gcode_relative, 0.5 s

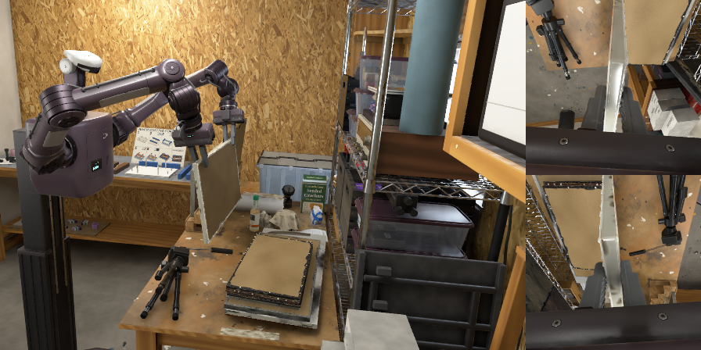R 571 -194 548, 16 34 -93, -99 2 -16, 16. L 579 147 548, 15 -36 -92, 99 -2 16, 16. Base. Camera 914 -1377 861, -13 96 -27, 99 15 6

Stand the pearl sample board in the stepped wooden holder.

T1 G91 G1 X-91.7 Y20.3 Z53.5 A0.4 B6.6 C1.3 S0.3
T2 G91 G1 X-99.2 Y21.2 Z54.4 A0.1 B6.6 C1.5 S0.4
